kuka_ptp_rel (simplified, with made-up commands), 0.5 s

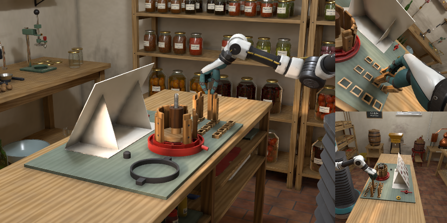R joints 23 56 82 49 -72 5, 498 -586 172, 0 0 -100, 98 -21 0, 5, tips 15 36 124, 24 57 126, 6 56 125, -10 40 59, -21 40 53. Torso joints 415. Base. Camera 473 1258 639, 10 -95 -29, -99 -11 0

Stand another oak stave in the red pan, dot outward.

PTP_REL {A1 8.48, A2 -8.87, A3 2.80, A4 9.82, A5 -12.64, A6 -26.34}
GRIP(0.0)
SET_ring({ring_x 0.1, ring_y 0.7, ring_z -1.6})
